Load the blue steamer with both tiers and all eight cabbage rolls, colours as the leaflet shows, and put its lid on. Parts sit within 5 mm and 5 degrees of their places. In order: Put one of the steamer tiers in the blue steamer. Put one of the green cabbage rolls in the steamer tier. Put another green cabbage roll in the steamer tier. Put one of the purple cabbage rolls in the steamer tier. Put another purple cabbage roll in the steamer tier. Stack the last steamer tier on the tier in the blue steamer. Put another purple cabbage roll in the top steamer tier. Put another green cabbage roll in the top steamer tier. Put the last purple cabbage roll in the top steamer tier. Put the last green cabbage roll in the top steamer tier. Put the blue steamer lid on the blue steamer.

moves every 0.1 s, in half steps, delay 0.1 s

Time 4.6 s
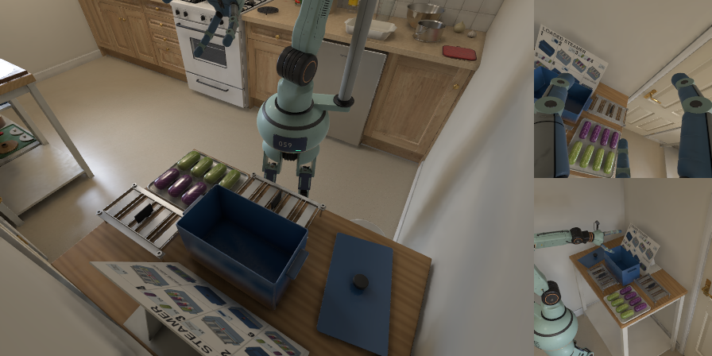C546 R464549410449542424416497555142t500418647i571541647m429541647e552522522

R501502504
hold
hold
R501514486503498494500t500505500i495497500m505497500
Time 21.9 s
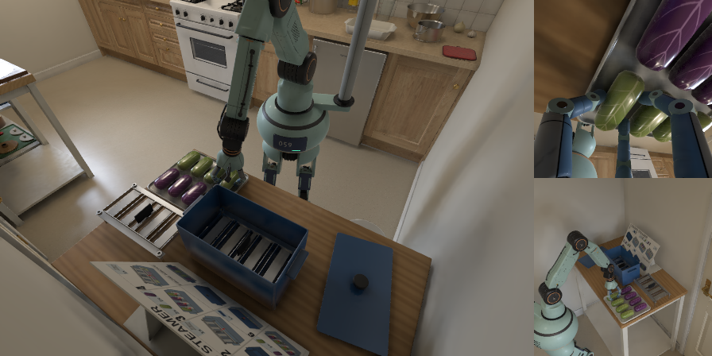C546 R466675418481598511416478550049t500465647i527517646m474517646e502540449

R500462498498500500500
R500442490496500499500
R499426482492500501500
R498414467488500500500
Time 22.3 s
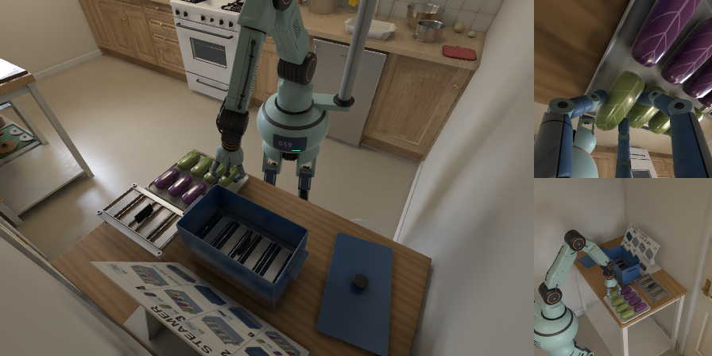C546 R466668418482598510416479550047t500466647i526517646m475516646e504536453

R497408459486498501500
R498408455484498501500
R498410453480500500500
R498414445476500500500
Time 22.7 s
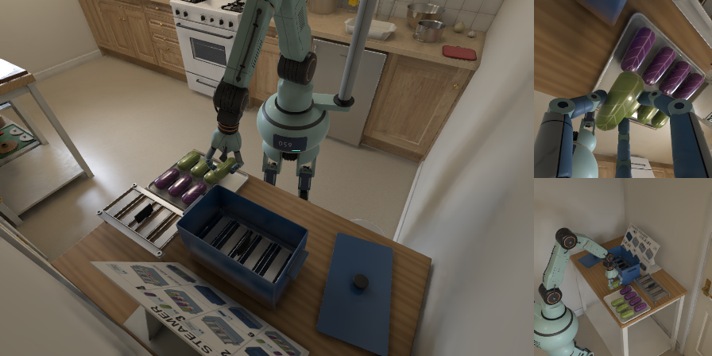C546 R466649409481598499416484551047t500466647i526516646m475516646e511528464

R497424436476498500500
R496440422476498500500
R496458410480500500500
R496474400496502499500
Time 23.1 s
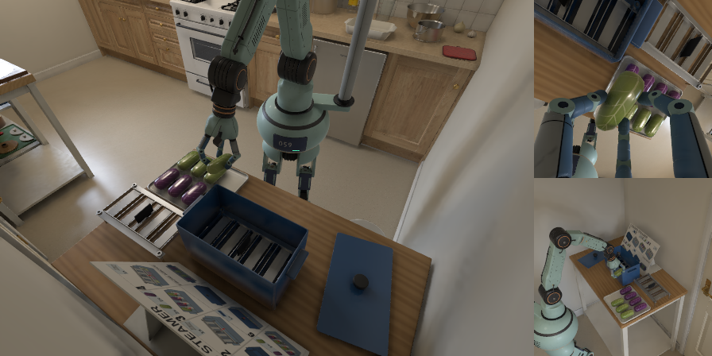C546 R465632395481596482415493552047t500466647i526516646m475516646e514525469

R496488398513502498500
R496498398525502498500
R497504406531504499500
R496508420531504499500
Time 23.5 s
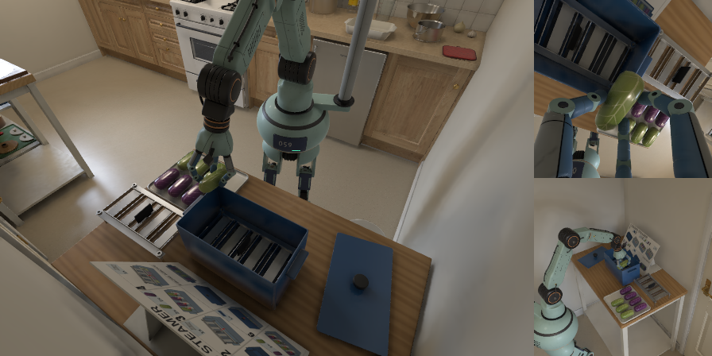C546 R464629373482598489416490553047t500466647i526516646m475516646e509534453

R498508435526504501500
R498508453518502501500
R499506469512502500500
R499502486
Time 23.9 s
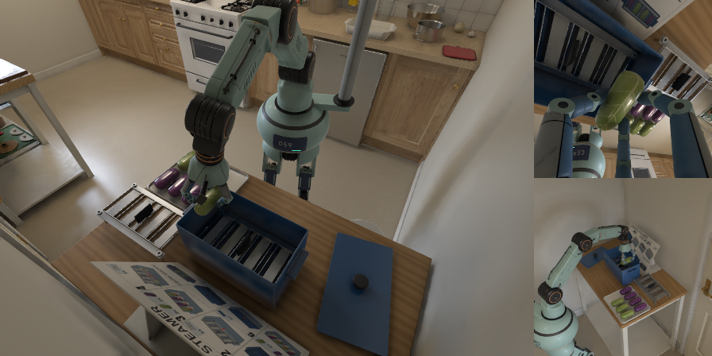C546 R464631359482598509417480552047t500466647i526516646m475516646e505553434

hold
hold
hold
R504520501500498500500
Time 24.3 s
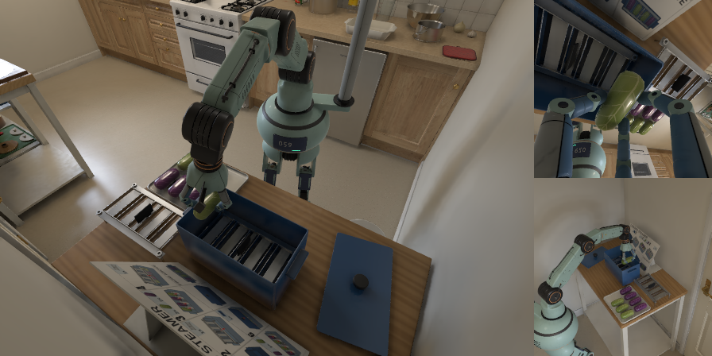C546 R464631358482598512418479552047t500466647i526516646m475516646e504557431

R506542501
R504566501
R500582500
R495588503
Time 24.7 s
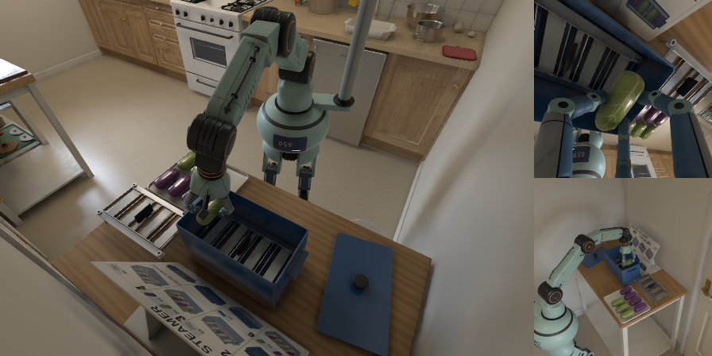C546 R464639358482598512417479552047t500466647i526516646m475516646e504558430

R491578506500498502500
R493556507
R495540505
R498528502
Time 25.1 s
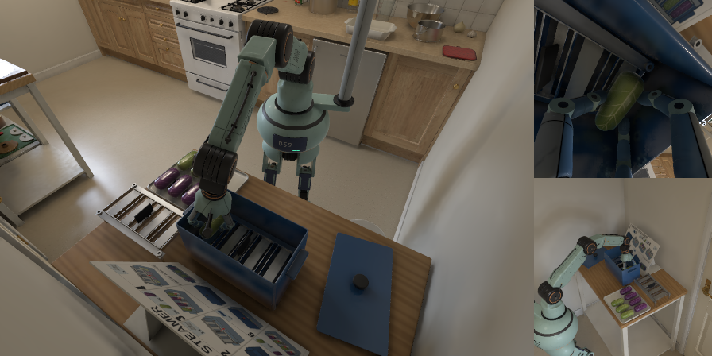C546 R463656359481598512417478551047t500466647i526516646m475516646e503563427

R498520502
R500510500t500502499i501499500m499499500
Rt500498500i506502501m494502501
Rt500494500i509503501m491504501
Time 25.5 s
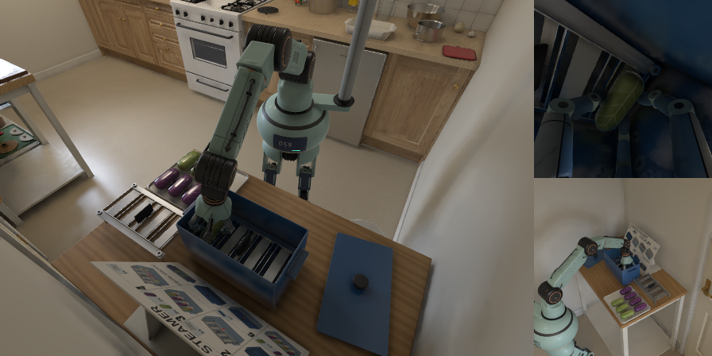C546 R462661359481598512417478551047t500466647i526516646m475516646e502565426

Rt500494500m491504501
Ri505502500
Rm497501500
Ri501501500
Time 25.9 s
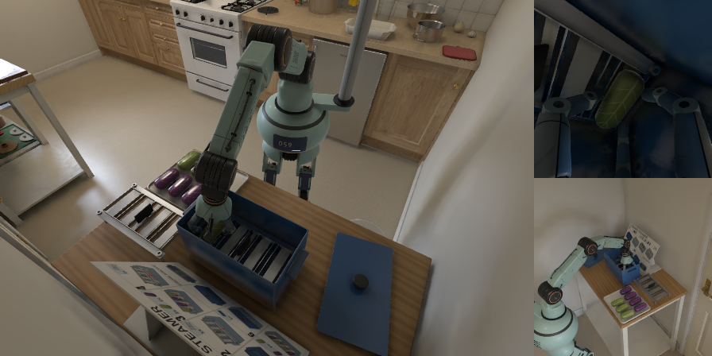C546 R462661359481598511417478551062t500460647i534519646m467520647e502565426

hold
hold
R502482500
R502460498
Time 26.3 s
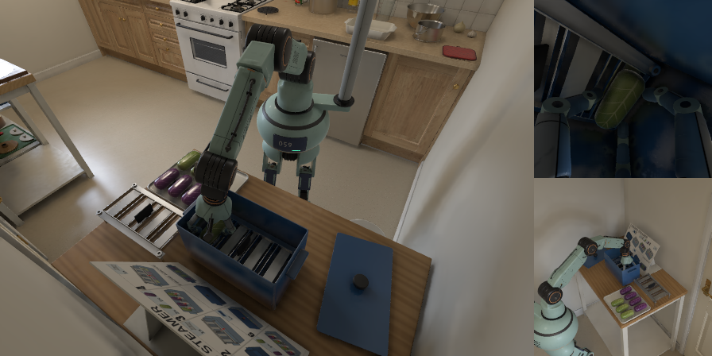C546 R462660359481598512417478551064t500460647i535520646m466520647e502565426

R507436495
R509420494t500499500i501501500m499501500
R506404501498500500500
R501402516492500499500
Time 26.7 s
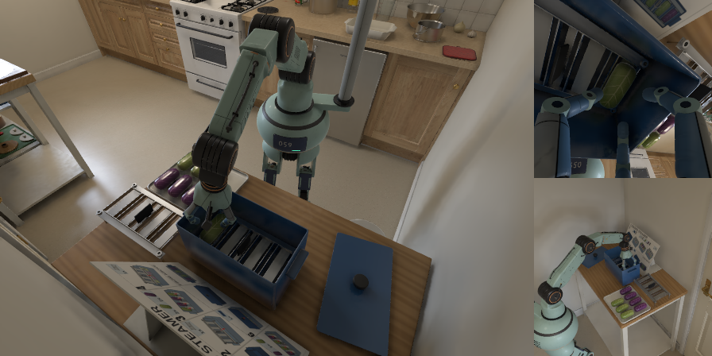C546 R464645358481598511417478551065t500459647i535520646m465520647e504560429

R494426546480498500500m499500500
R486456575469498501500
R485478593465498502500
R485496595465498502500
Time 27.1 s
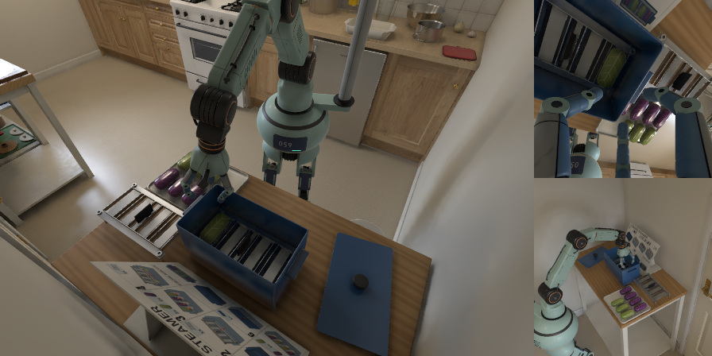C546 R462632369481598493416487553066t500459647i535521646m464521647e507542444

R484510597467498502500
R483520603473500503500
R484534601489502502500
R485546593506502501500
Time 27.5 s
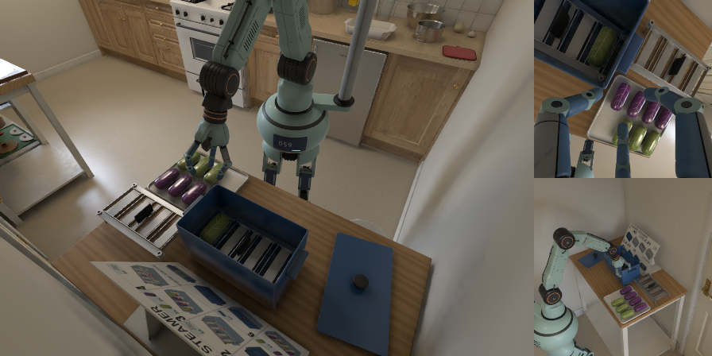C546 R459634390478593472416497554066t500459647i535521646m464521647e511527466

R485558585520504500500
R485566583531506498500
R485570581535506496500
R486568579535504496500
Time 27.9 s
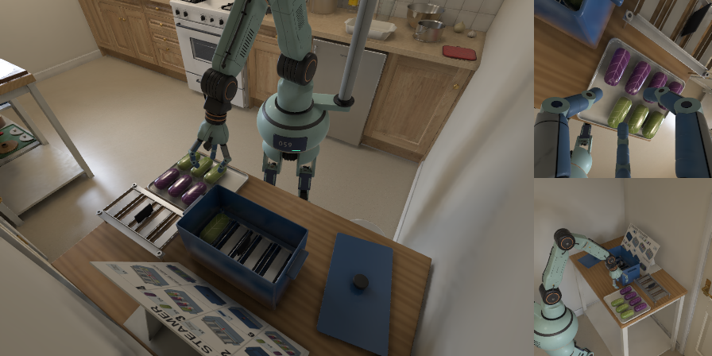C546 R456647409479597487418489556066t500459647i535521646m464520647e509527468

R487562571531504498500
R489552561525504498500
R492540545519502497500
R495528530513502498500
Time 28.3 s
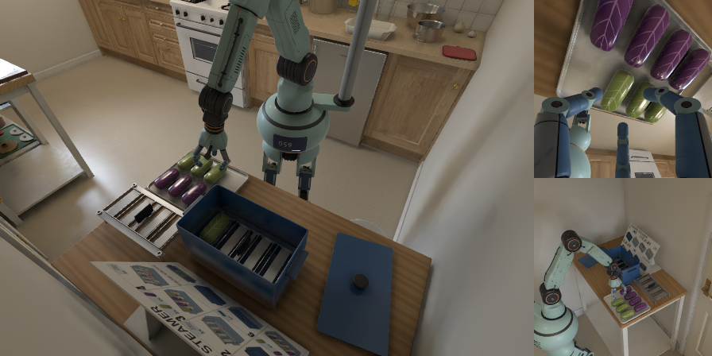C546 R453660425481598508419480555066t500459647i535521646m464520647e502531462

R497514514
R499504504
hold
hold
R498514500500500498500
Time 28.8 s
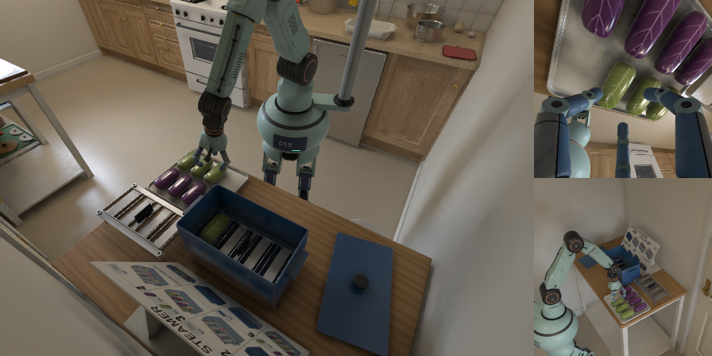C546 R453663427482598512419478555066t500459647i535521646m464520647e500533460

R496528501500502498500
R496540501
R498542500
R500536500
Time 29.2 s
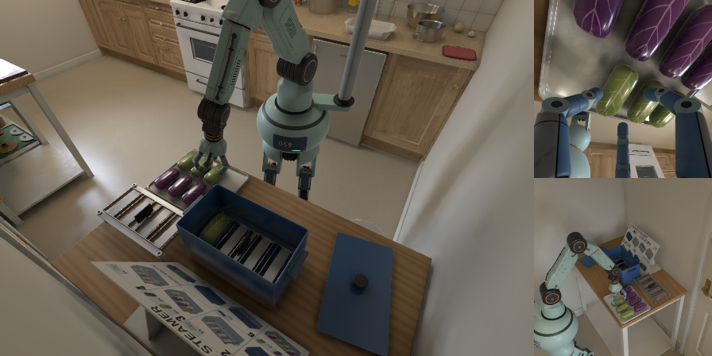C546 R452669428483598512419479555066t500459647i535521646m464520647e497536457

R500528500
R500520500500500500500
R500516500
hold
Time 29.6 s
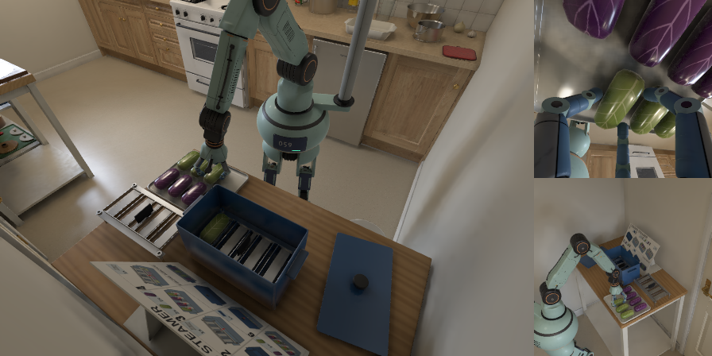C546 R452675427483598512419479555066t500459647i535521646m464520647e494540453

hold
hold
Rt500512500i490494500m511494500
hold
Rt500512500i490494500m511494500
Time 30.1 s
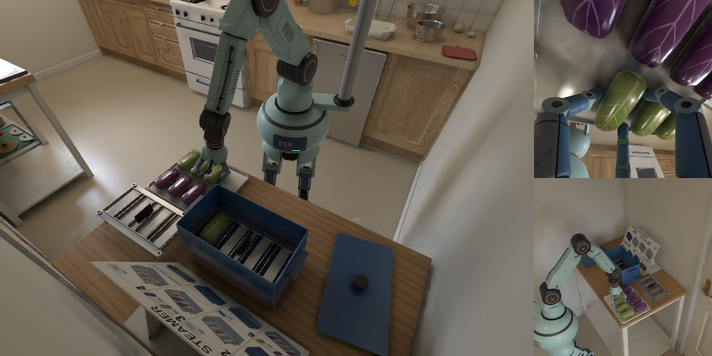C546 R452676427483598512419479555064t500461647i534520646m465520647e494541453

Rt500502499i499498499m501498499
Rt500504498i498496498m502496498
Ri498497498m502496498
Rt500509498i494495498m506495498
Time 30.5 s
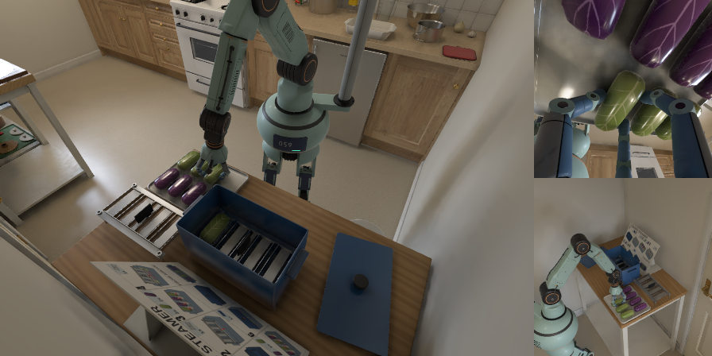C546 R452676427483598512419479555053t500464647i529518646m472518647e494541453

R500500500
hold
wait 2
R500480500
R500458498
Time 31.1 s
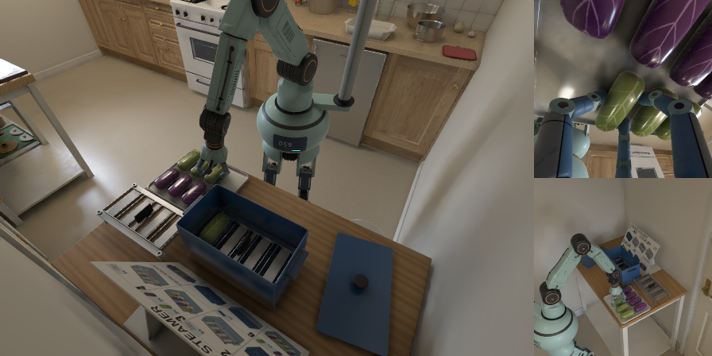C546 R452676427483598512419479555047t500466647i526517646m475517646e494541453

R505436493496498499500
R511422482492494501500
R523416464488482500500
R532420447482468501500
